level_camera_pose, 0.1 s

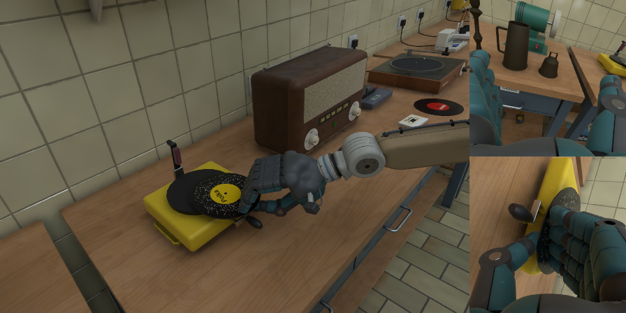R 1 475 563, -87 47 13, -47 -88 7, 7, tips 0 -19 182, 43 13 183, 14 13 183, -14 13 183, -43 13 183. L -147 410 -134, -68 7 73, 69 -27 67, 156, tips 0 97 180, 43 -93 183, 14 -93 183, -14 -93 183, -43 -93 183. Camera 559, -5 53 85, 100 9 0
R500619391413547513453412507007t500500500i500500500m500500500r500500500l500500500 L463602217432507573569473567156t500500500i500500500m500500500r500500500l500500500

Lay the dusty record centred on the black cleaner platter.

R500619391413547513453412507019t500492499i500509500m500509500r500509500l500509500
